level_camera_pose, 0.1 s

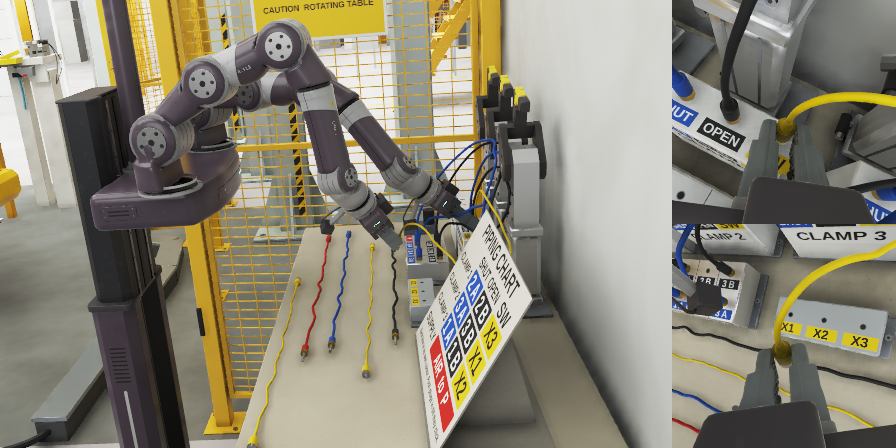R 78 526 1458, 47 77 43, 33 30 -89, 14. L 270 548 1604, 73 65 20, 26 2 -97, 14. Base. Camera 702, -3 31 95, 100 8 0
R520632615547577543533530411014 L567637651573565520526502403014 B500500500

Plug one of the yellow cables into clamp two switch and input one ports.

R520632615547577543533530411000 L567637651573565520526502403000
